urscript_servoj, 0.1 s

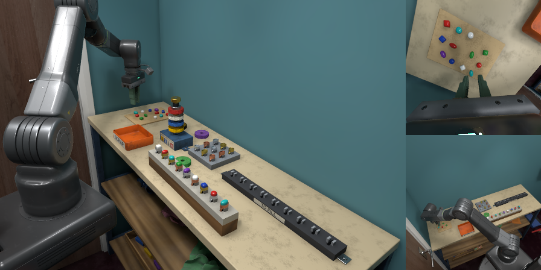R joints -36 53 60 0 67 109, 607 314 73, 0 0 -100, -96 -29 0, 21. Torso joints 427. Base. Camera -222 -729 541, 71 56 -43, 63 -78 3
servoj([-0.6242, 0.9300, 1.0433, -0.0005, 1.1698, 1.9022])
rq_move(206)
set_torso([0.427])
set_base([0.000, 0.000, 0.0000])

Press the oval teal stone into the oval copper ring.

servoj([-0.6261, 0.9445, 1.0305, -0.0007, 1.1697, 1.9259])
